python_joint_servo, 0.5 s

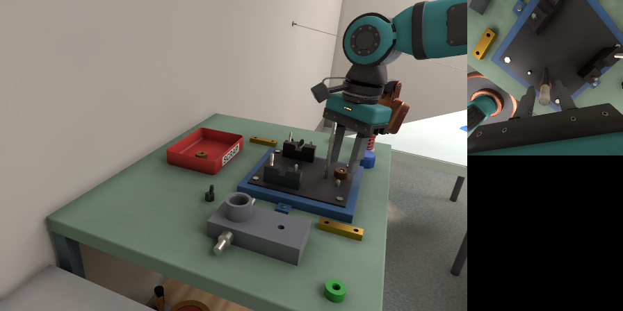R joints 0 1 104 5 73 108, 669 14 906, 3 8 -100, 94 -34 0, 40. Camera 467 611 1190, 56 -71 -43, -77 -63 4
arm.servo_j([0.007, 0.022, 1.819, 0.087, 1.270, 1.883])
arm.gripper.move(0.040)

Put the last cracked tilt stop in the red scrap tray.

arm.servo_j([0.007, 0.027, 1.849, 0.088, 1.236, 1.880])
